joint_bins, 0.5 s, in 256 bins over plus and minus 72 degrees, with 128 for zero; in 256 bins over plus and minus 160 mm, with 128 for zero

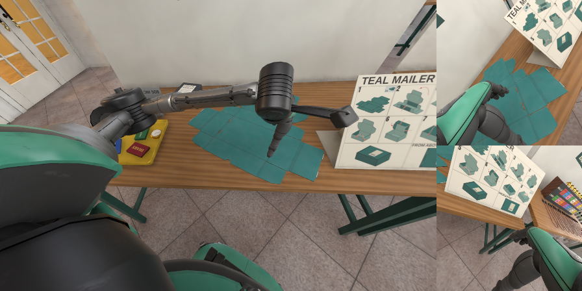R joints -13 52 38 124 59 -80 8, 415 -428 926, 0 0 -100, 100 0 0, 96, tips 15 -12 123, 21 106 124, 4 106 125, -13 107 122, -28 104 102. L joints 75 42 -67 128 44 -97 74, 454 74 952, 0 0 -100, -100 0 0, 96, tips 15 12 123, 21 -106 124, 4 -106 125, -13 -107 122, -28 -104 102. Torso joints 229. Base. Head 32 43. Camera 131 44 1276, 52 39 -76, 52 -85 -7

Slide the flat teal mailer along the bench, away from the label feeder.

144 142 98 128 119 133 151 224 128 136 129 128 120 129 128 119 128 128 119 128 128 121 131 123 141 132 126 131 141 118 223 128 119 129 128 136 129 128 137 128 128 137 128 128 135 131 128 128 128 128 128 128
